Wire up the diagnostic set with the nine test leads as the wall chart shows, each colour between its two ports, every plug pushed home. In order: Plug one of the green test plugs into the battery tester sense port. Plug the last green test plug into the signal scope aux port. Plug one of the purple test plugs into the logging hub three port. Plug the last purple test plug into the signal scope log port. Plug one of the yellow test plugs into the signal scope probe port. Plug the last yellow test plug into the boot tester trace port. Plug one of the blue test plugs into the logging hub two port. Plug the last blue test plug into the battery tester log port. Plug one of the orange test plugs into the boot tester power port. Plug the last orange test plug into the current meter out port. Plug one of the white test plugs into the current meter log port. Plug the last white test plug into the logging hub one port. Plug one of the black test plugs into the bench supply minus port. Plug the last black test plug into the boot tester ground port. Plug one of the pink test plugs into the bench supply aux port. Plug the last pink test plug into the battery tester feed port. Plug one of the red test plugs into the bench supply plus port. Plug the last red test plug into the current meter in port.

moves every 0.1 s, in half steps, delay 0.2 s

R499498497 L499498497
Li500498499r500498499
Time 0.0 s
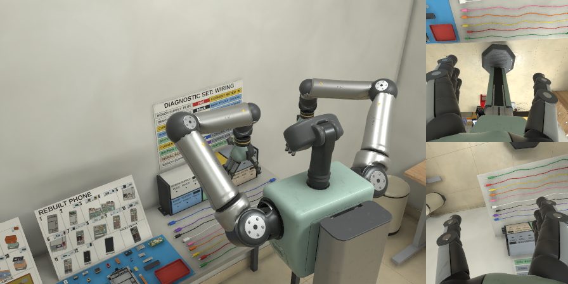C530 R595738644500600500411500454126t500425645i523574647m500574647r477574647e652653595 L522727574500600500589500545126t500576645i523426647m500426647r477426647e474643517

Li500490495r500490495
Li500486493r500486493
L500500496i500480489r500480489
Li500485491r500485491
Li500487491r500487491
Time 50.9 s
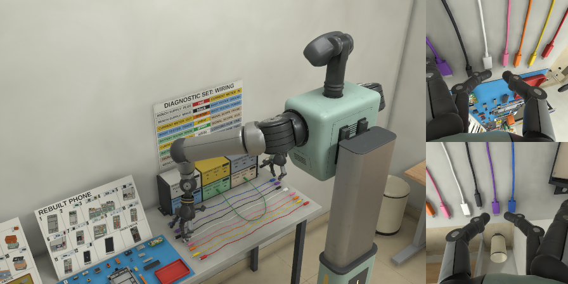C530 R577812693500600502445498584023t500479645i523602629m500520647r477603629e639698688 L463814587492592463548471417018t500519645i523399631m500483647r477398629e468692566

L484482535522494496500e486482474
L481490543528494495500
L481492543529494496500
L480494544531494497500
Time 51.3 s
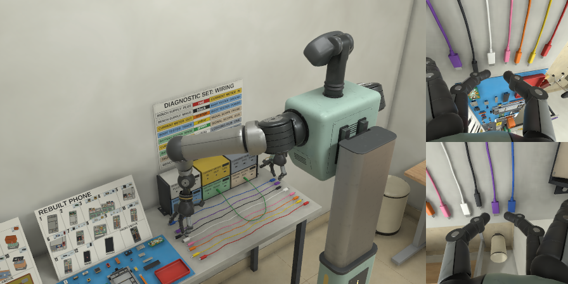C530 R577813693500600502445498584023t500479645i523602629m500520647r477603629e639698688 L461810592494595471550478416022t500521645i523399631m500481647r477398629e466688562

L481494543529494496500
L484494535525494495500
L486496527521496497500
L494498515
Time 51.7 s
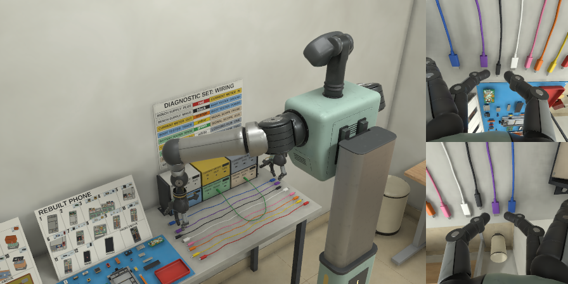C530 R577812693500600502445498584023t500479645i523602629m500520647r477603629e639698688 L457809602498600492553494415024t500522645i523399631m500480647r477398629e464686554

hold
hold
hold
hold
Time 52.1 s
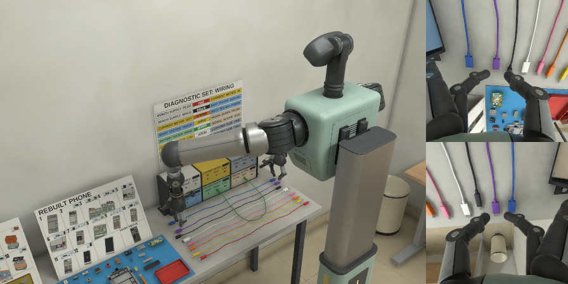C530 R577812693500600502445498584023t500479645i523602629m500520647r477603629e639698688 L454809606499600501555502416024t500522645i523399631m500480647r477398629e463686550

hold
hold
L504498498
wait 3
R498508496500502500500t500502499m500497499 L505510503
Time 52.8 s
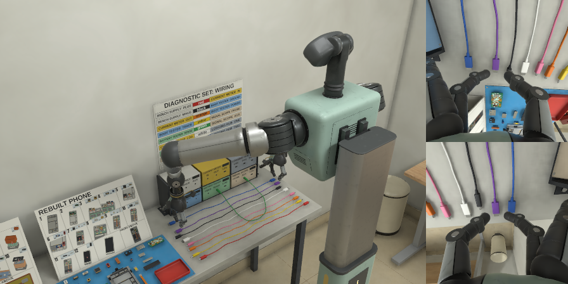C530 R577812693500600502445498584023t500479645i523602629m500520647r477603629e639698688 L455809606499600501555502416024t500522645i523399631m500480647r477398629e463686550

R493518493500506500500t500506498i500499501m500492497r500498502 L507524507
R491524492t500502499i500500499m500497499r500499500 L508532510
R495524494t500505499i500499501m500493498r500498502 L505534506
R499520497502502501500t500498501i500501499m500503502r500501499 L505528503502498501500e509516523
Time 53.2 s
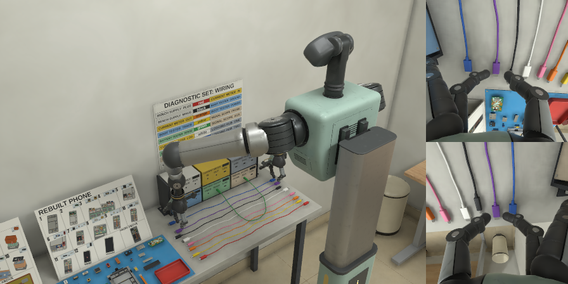C530 R576815692500600502447499585017t500481644i523602630m500516645r477602630e637700687 L455813607499600501555501416024t500522645i523399631m500480647r477398629e464688552

R501518498t500498501i500503497r500503497 L504522501
R504514498499500502500i500502498r500503497 L503516499
R504510498i500502498 L502514497
R503504499i500503497r500503497
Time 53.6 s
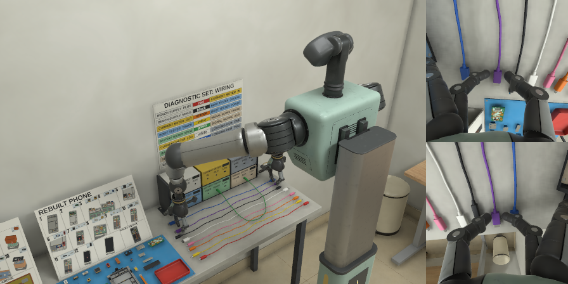C530 R575820692499600502448498586018t500481644i523601631m500517646r477601631e635703685 L456819608499600502555502417024t500522645i523399631m500480647r477398629e466692556

Rm500501500
R500500500 Lt500500501
hold
hold
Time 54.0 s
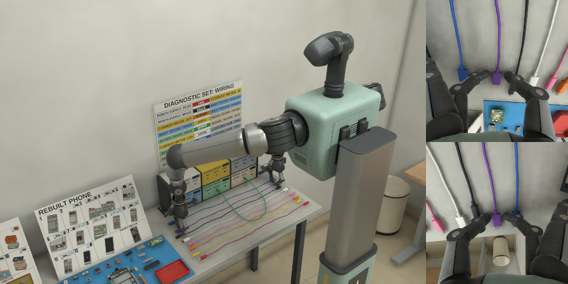C530 R576821692499600501448498585019t500480645i523600631m500518647r477600631e635704685 L456820608499600502555502417024t500522644i523399631m500480647r477398629e466693557

hold
R501500498 L502504501
R501502498 L502506501
hold
hold
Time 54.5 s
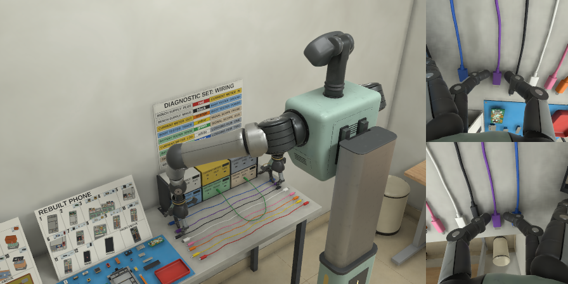C530 R575821692499600501448498585020t500480645i523600631m500518647r477600631e635704685 L456820608499600501555501417024t500522645i523399631m500480647r477398629e466693557

R503502499t500503500i500502498m500496500r500503498 L501506498t500496500i500498498m500504500
Rt500504500m500495500 Lt500495500m500505500
R506502499m500495500 Lm500505500
Rt500504500m500495500 Lt500495500i500498498m500505500
R502502501t500499500m500498499 Lt500495500m500505500
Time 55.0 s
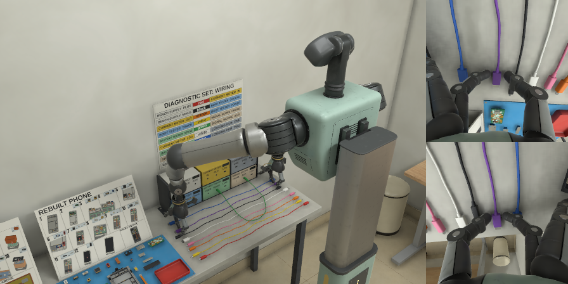C530 R576821691499600501448498585015t500482645i523600632m500515647r477602630e635704685 L456820608500600501555501417019t500520645i523399631m500484647r477398629e467693557

Rt500503499i500502498m500493497r500498502 Lt500495500m500505500
Rt500505498i500498502m500490496r500494505 Lt500495500m500503500
Rt500506498i500495504 Lt500497499i500498498m500504498r500500501
R503500499i500493505m500492497r500494505 Lt500494498i500501500m500509496r500503503
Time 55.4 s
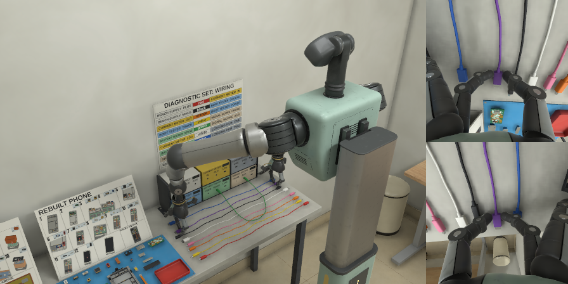C530 R576821692499600501448498585013t500483645i523599632m500513646r477602629e635704685 L456820608500600501555501417014t500518645i523400631m500487647r477398629e467693557

R501494498i500493505r500494505 L502496501t500493497i500505504m500510495r500506505
R501486498t500506498i500494504r500493505 L502484501i500506505r500506505
R499476497i500493504r500493505 L508472496i500505504r500506505
R500474493 L515466486i500504502m500509497r500506505
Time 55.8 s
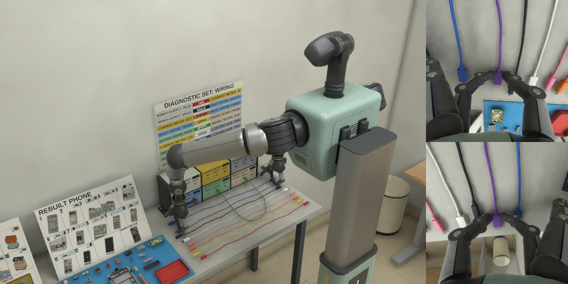C530 R576821692499600501448498585011t500483644i523592638m500512646r477595636e636704685 L456820608499600501555501417011t500518645i523405636m500489646r477401632e466692556

R500476486i500494503r500494504 L521476469i500503502r500507505
R503482478i500494503 L528492456i500502501r500507505
R504490469i500494503e499496502 L528502451498498499500i500505503r500506504
R505500465500498500500e496500499 L527504453r500506504
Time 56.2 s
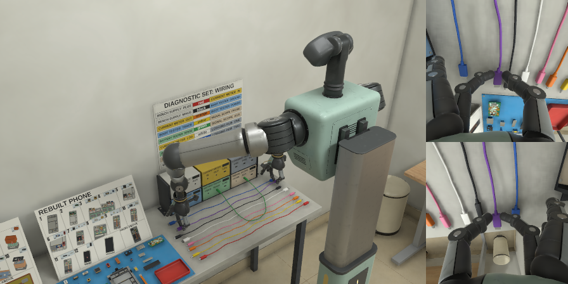C530 R575816690499600502448498586011t500483644i523585642m500512646r477587641e638702686 L459815604499600502555502417011t500518645i523410639m500489646r477408638e464689548

R504502469i500496502 L525502459
R507502476 L519500469i500504502
R505500486 L511498483
R503500495
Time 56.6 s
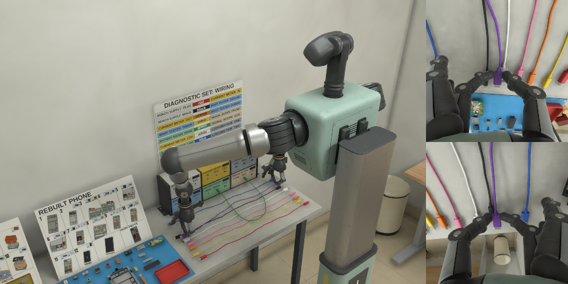C530 R576816683499600502447498585011t500483644i523579645m500512646r477585642e638702686 L464815595499600501556501417011t500518645i523415642m500489646r477415642e463688542

L503498499i500503501r500499499
hold
Li500503501
Li500503501r500502501
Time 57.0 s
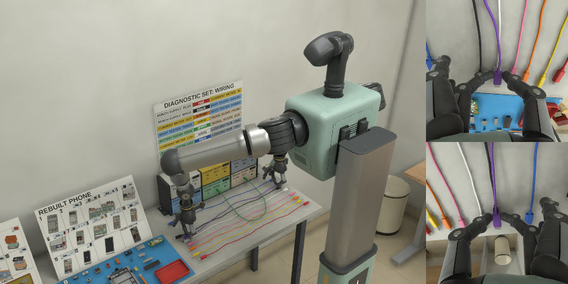C530 R576816682499600501447498585011t500483644i523578645m500512646r477585642e638702686 L465815593499600501556501417011t500518645i523418643m500489646r477415643e463688541

R504502501498500499500t500505498m500494498r500501499 L501502498t500494498i500502501m500508497
R506510502495500497500i500501499r500502499 L498508499498500499500i500499500m500507497
R506514502494498498500i500503499m500495498 L497512501t500495498i500498499r500501500
R502512501i500504498 L499510502i500497499m500506498r500500499
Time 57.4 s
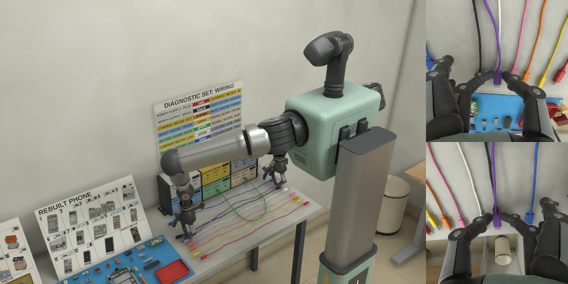C530 R576816682500600500447500585011t500483644i523578645m500512646r477585642e638702686 L465816593499600501556501417011t500518645i523421645m500489646r477416643e463689541

R501508498503500495500t500504499i500504498r500504497 L503508499497500505500i500497498
R501502496512500486500i500503498r500505497 L506504499492498516500i500497498e504506534
R499502497518500481500i500503498 L507502500487500523500i500497498r500498499
R498502499520500477500r500505497 L506504502486500524500t500496499
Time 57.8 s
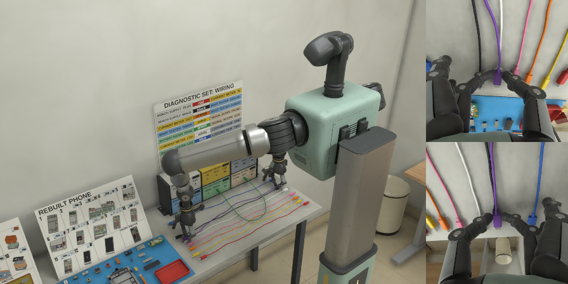C530 R577819682503600500447501585012t500484644i523582643m500513646r477588641e636704685 L464818593497600498556500417011t500517644i523418643m500488646r477417642e464690543

R498502499517500482500i500502499 L504504501489500519500i500498499
Ri500502499m500495499 Li500498499r500499500
hold
R504500501 L502502497499500502500
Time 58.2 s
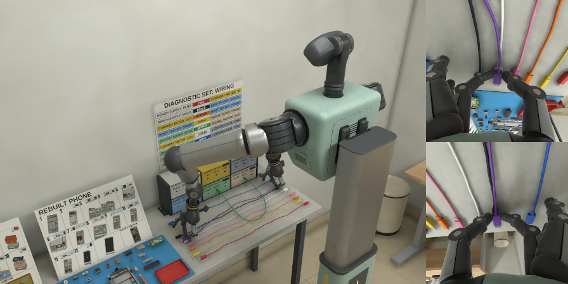C530 R576819682517598513447498585012t500484644i523585641m500513646r477591638e623705682 L465819594482598490556502417012t500517645i523415642m500488647r477415641e465692552

hold
hold
hold
hold
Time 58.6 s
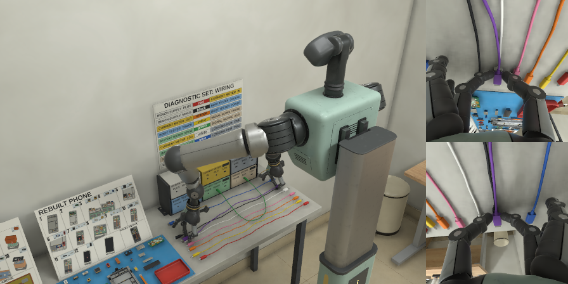C530 R576819682517598513447498585012t500484644i523585641m500513647r477591639e623705682 L465819593482598490556502417011t500517644i523415641m500489646r477414641e465692552

hold
hold
hold
hold
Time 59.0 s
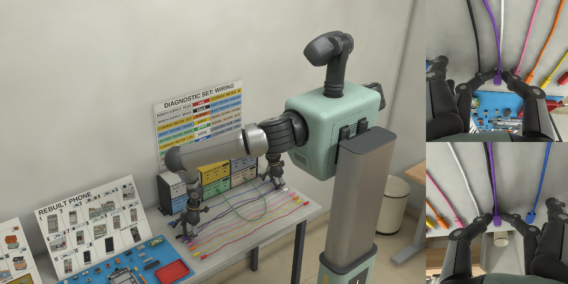C530 R576819682517598513447498585012t500484644i523585641m500513647r477591639e623705682 L465819593482598490556502417009t500516644i523415641m500490646r477414641e465692552

hold
hold
hold
Lt500496499i500499500r500499499
hold
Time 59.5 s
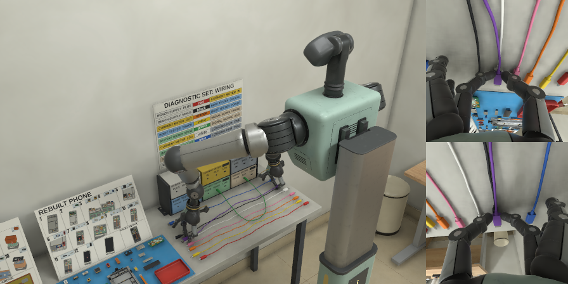C530 R576819682517598513447498585012t500484644i523585641m500513647r477591639e623705682 L465819593482598490556502417008t500516644i523415641m500491646r477414641e465692552

hold
hold
hold
Rt500505498i500502499m500491497r500503498 Lt500495498i500499499m500508497r500499499
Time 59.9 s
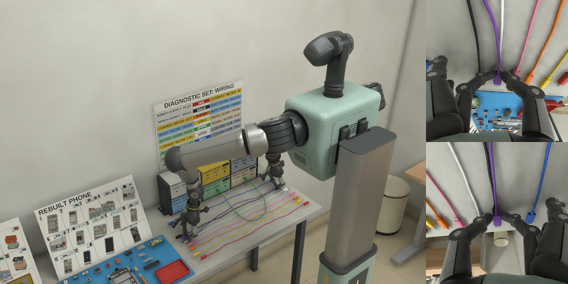C530 R576819682517598513447498585012t500484644i523585641m500513647r477591639e623705682 L465819593482598490556502417006t500515644i523413641m500491646r477414641e465692552

R503498499t500513495m500480491 L502496501t500488495m500519491
R501488498500494500500t500521490i500500501m500469482r500502499 L504486501500506500500t500480490i500501500m500531482r500501501
R503474495500486500500t500523488i500496502m500466479r500499501 L506472499500514500500t500477488i500504502m500534478r500504503
R514462480500476500500t500523488i500495503m500466480r500497502 L515460486500522500500i500506503r500505503
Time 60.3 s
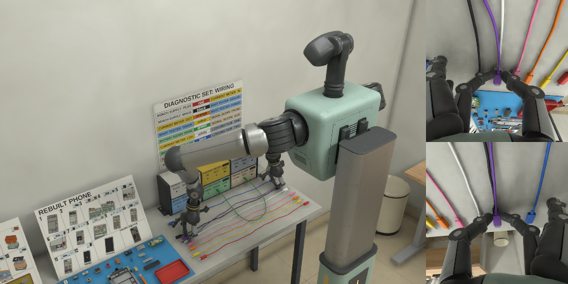C530 R576819682517598513446498584010t500484644i523587640m500512646r477593637e623705682 L465819594482598490556502417007t500515644i523413640m500490646r477413640e465692552

R527456460500470500500i500497501m500467481r500497502e524474519 L525456471500528500500i500506503r500506503
R544462438498468499500t500517492i500496502r500497502e530482516 L539462447499532497500i500505503
R556476422497470501500t500518491e537494510 L550470430499532497500i500504502r500504502
R559480417497472501500t500496503i500520486m500506505r500515488e532498507 L555474419499532497500
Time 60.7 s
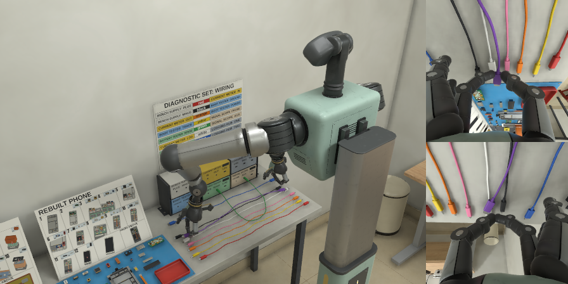C530 R581810674514598516429499570000t500490642i523582643m500502642r477588641e629700686 L470810587481598494536502407008t500515644i523419644m500489646r477419643e463686542

R559480417498472499500t500499503m500504505e522502503 L555474419499532497500
R559480417498472499500m500503504e508494503 L553476425499532497500e509488419
R541488443497480501500t500502501m500499501e497486505 L537484453498522499500
R516496480t500504500m500498500e496492502
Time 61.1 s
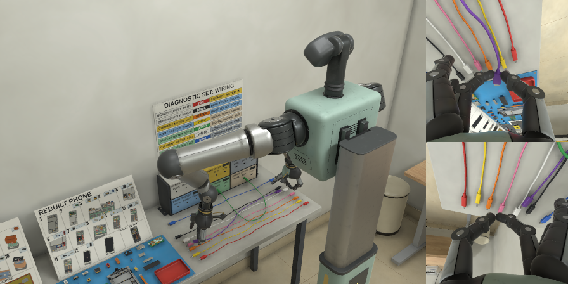C530 R592806657510598517417499555000t500488644i523598633m500506646r477597634e634700687 L480805572482598498515501401009t500515644i523422645m500488646r477421645e463682529

Rt500505500r500503497
Rt500503499m500496498
Rt500512494i500497503m500481490r500500499 L503498499
Rt500507496i500494505m500487494r500493506
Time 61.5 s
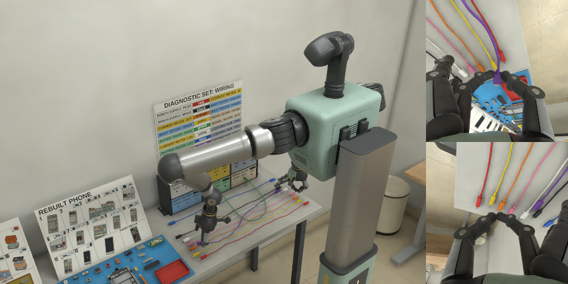C530 R596805652509598517414499550000t500491645i523602629m500506647r477600632e634699687 L483804568482598499509500400009t500515644i523422645m500488646r477421645e464681522

Rt500503499m500494498
Rt500501499i500494505m500495498r500497502 L503498499
Ri500494505m500495498r500500499
Rt500500499i500496503m500497498r500502498
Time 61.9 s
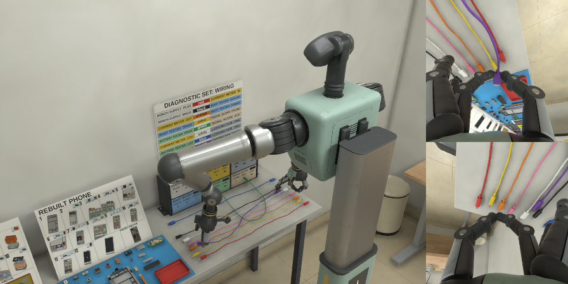C530 R596805652509598516414499550000t500491645i523597634m500505646r477594637e634699687 L483803568482598499509500400009t500515644i523422645m500488646r477421645e464681522

Rt500495500i500501499m500505500r500506496
Rt500489500i500507494m500513500r500508494
Rt500488500i500510492m500516500r500507494
hold
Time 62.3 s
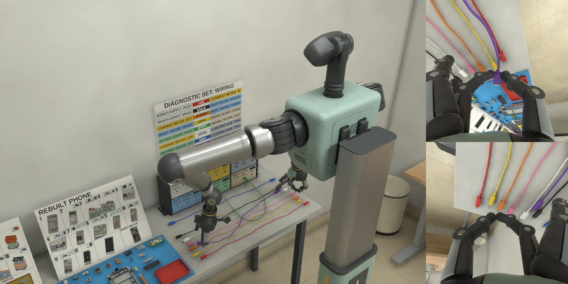C530 R596805652509598516414499550000t500489645i523594636m500507646r477597634e634699687 L483804568482598499509500400009t500515644i523422645m500488646r477421645e464681522

Rm500506500
Rt500498500
hold
hold
hold
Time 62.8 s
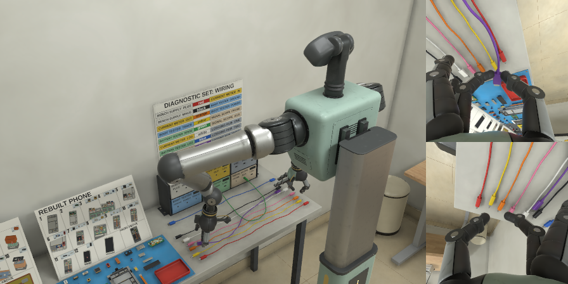C530 R596805652509598516414499550024t500478645i523603629m500520646r477602629e634699687 L483803568482598499509500400009t500515644i523422645m500488646r477421645e464681522

R484504516498510503500
R466512535493520507500
R455516549490528508500
R447518553489530509500
R443520555489532512500e500500500
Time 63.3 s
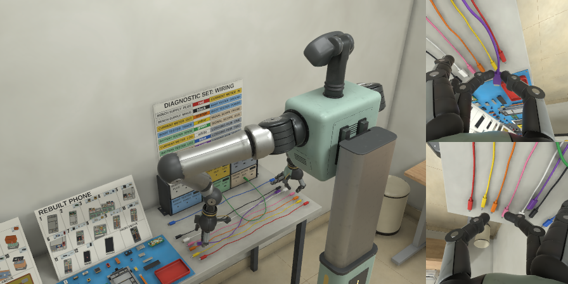C530 R589807659507599511421499561024t500478645i523603629m500520646r477602629e636699687 L483803568482598499509500400009t500515644i523422645m500488646r477421645e464681522

R446518555489532512500e496502499
R453514548490528510500e492504497
R465510534493522507500
R482504519
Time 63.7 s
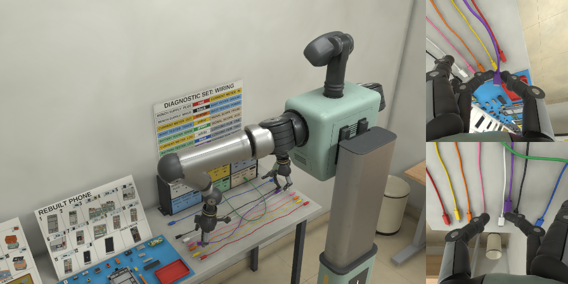C530 R577812671501600502437499578024t500478645i523603629m500520646r477602629e635699687 L483803568482598499509500400009t500515644i523422645m500488646r477421645e464681522

hold
R503500499501500503500
hold
hold
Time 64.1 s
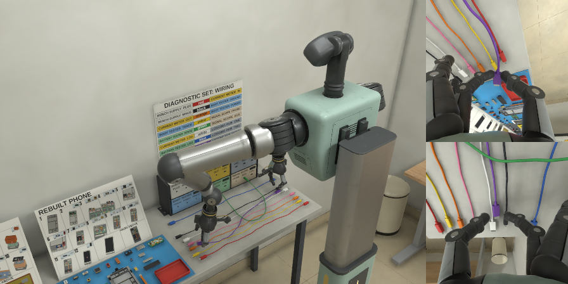C530 R574812673500600501441499581024t500478645i523603629m500520646r477602629e634700687 L483804568482598499509500400009t500515644i523422645m500488646r477421645e464681522

R503498499
R501500498t500501500m500499500
R503510495t500502499m500497499
R506520492500498500500t500508498i500497502m500488497r500497503
R505524493t500501500i500499500m500499500r500501500
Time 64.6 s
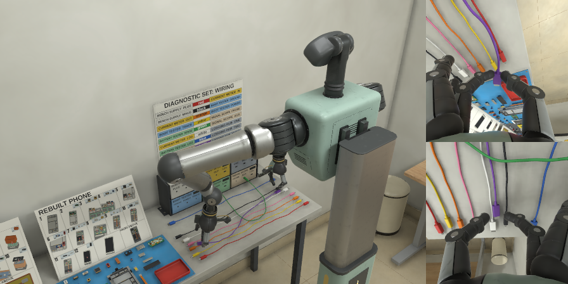C530 R574813673499600501441499581024t500478645i523603629m500520646r477602629e635700687 L483803568482598499509500400009t500515644i523422645m500488646r477421645e464681522

R503524495500498500500t500506499i500499501m500493498r500498502
R502522497t500497501i500502498m500506502r500501499
R501520498
R503516499t500497501r500504496
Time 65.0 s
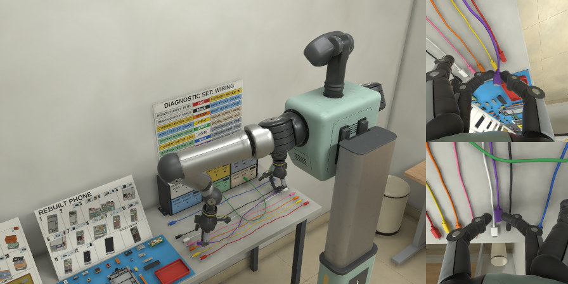C530 R575818672500600501440499580015t500482644i523601630m500514645r477602630e634703685 L483803568482598499509500400009t500515644i523422645m500488646r477421645e464681522

R503510499r500504496
R504506498i500502498
Ri500502498
Rt500499501
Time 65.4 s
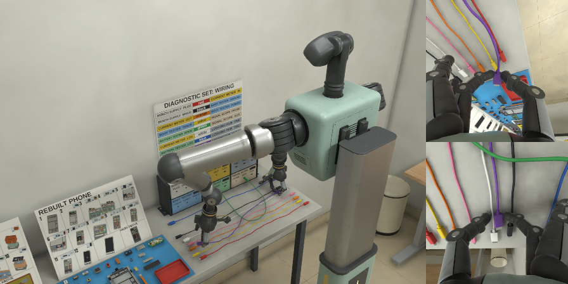C530 R574821672500600501440499580021t500480644i523598633m500519646r477600632e633705684 L483803568482598499509500400009t500515644i523422645m500488646r477421645e464681522

R503502499i500502498
Rt500500501i500506495m500499500r500503498
R503502502t500504500m500495500
R504502505
Rt500504500m500495500
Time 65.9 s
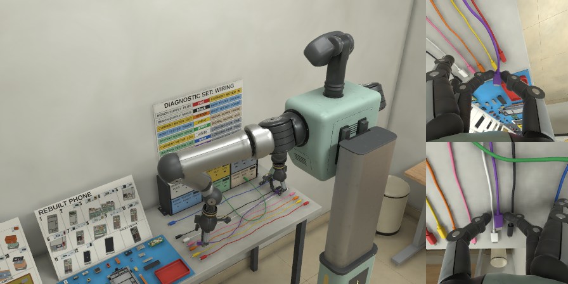C530 R575821672500600500440500580021t500481645i523597634m500519646r477600631e633705684 L483804568482598499509500400009t500515644i523422645m500488646r477421645e464681522

Rt500504500m500495500
Rt500501500m500498499
Rt500504498i500498501m500493497r500498502
Rt500507498i500494505m500489496r500494505
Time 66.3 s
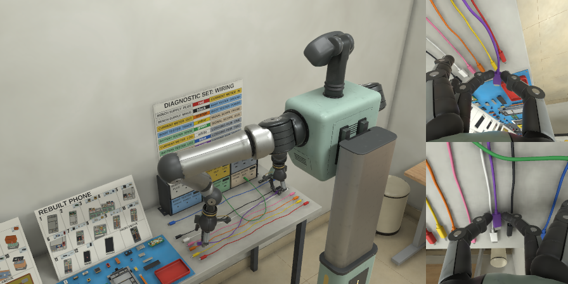C530 R575821672500600500440500580014t500483645i523603629m500515647r477602629e633705684 L483804568482598499509500400009t500515644i523422645m500488646r477421645e464681522

Rt500507498i500494505
R502500501i500494505r500494505 L503496499t500478489m500537477r500501500
R502490501i500494505r500494505 L507486505
R503480499i500493505r500493505 L514478512
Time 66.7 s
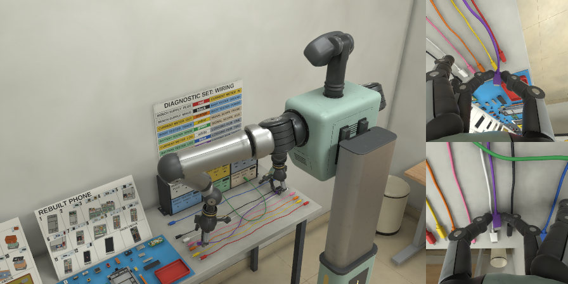C530 R575821672500600500440500580012t500484645i523598633m500513646r477598633e633705684 L483804568482598499509500400009t500515644i523422645m500488646r477421645e464681522

R509470501i500493505r500493505 L525478524
R518470505500502500500 L532482534
R533484513500506500500i500494504r500494503e527482511 L523488523
R547498520500508500500 L510496507
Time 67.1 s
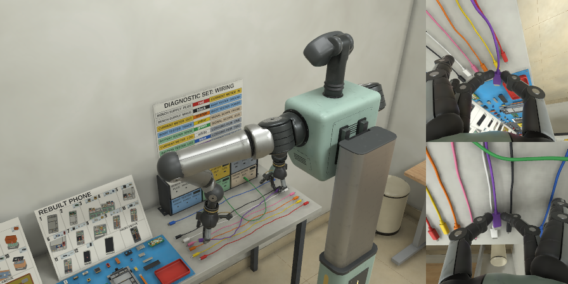C530 R575818672500600501440499580012t500484645i523591638m500513646r477591639e635703685 L485800571482598499509501400009t500515644i523422645m500489646r477423645e463681524

R545504519500506500500
R534504511500504500500r500494503
R520500506
Rr500494503
